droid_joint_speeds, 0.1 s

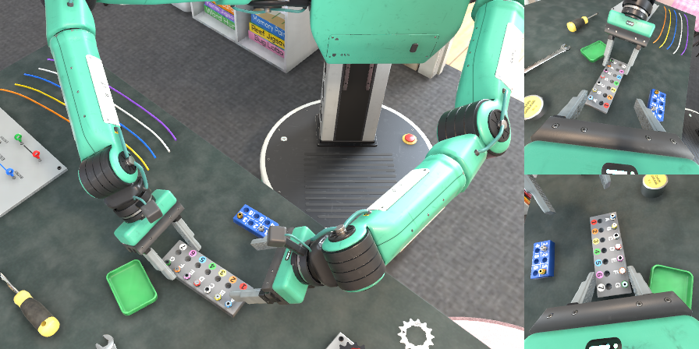R joints -55 115 36 95 -46 42 -53, 626 -402 20, 32 49 -81, 83 -56 -1, 60. L joints 77 -17 -54 34 -85 78 -67, 675 -275 77, -24 -73 -64, -95 32 -1, 89. Torso joints 415. Camera 1071 -228 861, -60 -3 -80, -2 100 -2

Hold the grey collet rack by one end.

[-0.02, 0.22, -0.15, -0.38, 0.70, 0.44, -1.14, 0.60, 0.00, 0.00, 0.00, 0.00, 0.00, 0.00, 0.00, 0.19, -0.003]
